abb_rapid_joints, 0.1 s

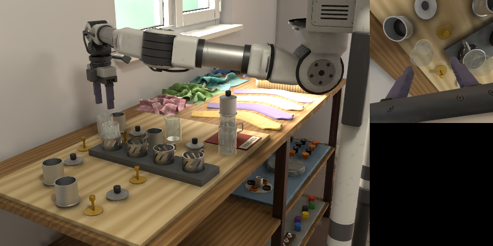R joints -31 98 95 60 81 90 -98, 897 7 147, -1 0 -100, -94 35 1, 70. Torso joints 641. Base. Camera -31 996 540, 50 -80 -33, -85 -53 -2
MoveAbsJ [-30.5,97.6,94.7,59.6,80.8,90.1,-98.1], vmax, fine, tool0;
g_MoveTo 70.3;
Set_torso [641.0];
Set_base [0.0,0.0,0.0];

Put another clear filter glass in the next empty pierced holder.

MoveAbsJ [-26.2,96.9,95.2,53.6,81.3,89.7,-96.4], vmax, fine, tool0;
Set_base [-0.1,0.0,0.0];
